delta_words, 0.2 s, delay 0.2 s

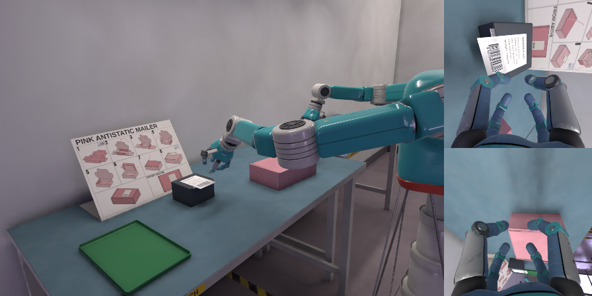R 367 335 1348, -36 93 -8, -14 -13 -98, 45, tips 0 -29 123, 29 0 123, 0 29 123, -29 0 123. L -56 344 1017, -47 71 52, -86 -50 -9, 35, tips 0 24 123, 25 0 123, 0 -24 123, -25 0 123. Base. Camera 1282, -1 27 96, 100 5 0

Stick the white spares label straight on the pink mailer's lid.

R left 2 down 2 away 3 tipaway 0 open 1t500499501i500500500m500500500r499500500 L left 2 down 2 away 3 tipaway 0 open 1t500500500i500500500m500500500r500500500 B489498546
